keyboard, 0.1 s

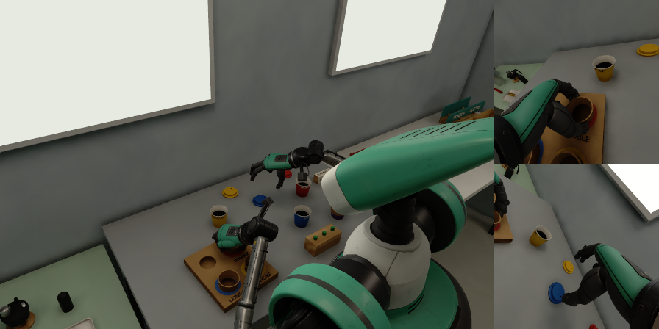R 86 709 996, -23 94 24, -94 -28 19, 80, tips 15 -1 124, 24 94 125, 6 94 125, -10 40 66, -21 39 59. L -26 808 785, 4 94 33, 94 7 -32, 51, tips 16 -12 124, 24 -79 125, 7 -77 125, -10 -42 58, -22 -41 52. Base. Camera 852, 1 54 84, 100 -3 0

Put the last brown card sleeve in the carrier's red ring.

R> f4 w6 k1 l1 L> r1 x15 thumb 0 1 0 index 0 -1 0
